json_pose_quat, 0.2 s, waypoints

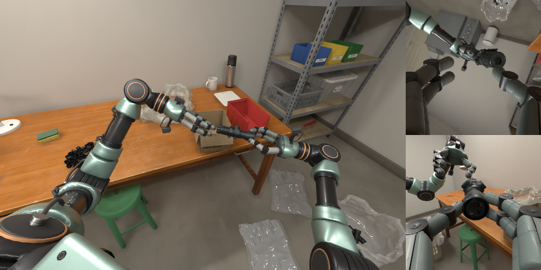R 590 60 1001, -16 98 13, 99 17 -4, 25, tips 0 -20 144, 12 22 147, -12 21 146. L 522 200 1052, 26 -86 -45, 84 43 -34, 52, tips 0 35 145, 12 -34 146, -12 -34 147. Head 25 40. Camera 131 37 1373, 69 32 -65, 42 -91 0
{"right": {"position": [0.590, 0.060, 1.001], "rotation": [0.583, -0.438, -0.493, -0.474], "gripper": 0.025, "thumb": [0.000, -0.020, 0.144], "index": [0.012, 0.022, 0.147], "middle": [-0.012, 0.021, 0.146]}, "left": {"position": [0.522, 0.200, 1.052], "rotation": [0.353, 0.365, 0.768, -0.389], "gripper": 0.052, "thumb": [0.000, 0.035, 0.145], "index": [0.012, -0.034, 0.146], "middle": [-0.012, -0.034, 0.147]}, "head": [0.435, 0.699]}

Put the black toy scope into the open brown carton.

{"right": {"position": [0.593, 0.064, 1.002], "rotation": [0.591, -0.491, -0.489, -0.413], "gripper": 0.009, "thumb": [0.000, 0.012, 0.126], "index": [0.012, -0.008, 0.134], "middle": [-0.012, -0.007, 0.135]}, "left": {"position": [0.521, 0.195, 1.053], "rotation": [0.371, 0.402, 0.761, -0.348], "gripper": 0.053, "index": [0.012, -0.035, 0.146], "middle": [-0.012, -0.034, 0.146]}}
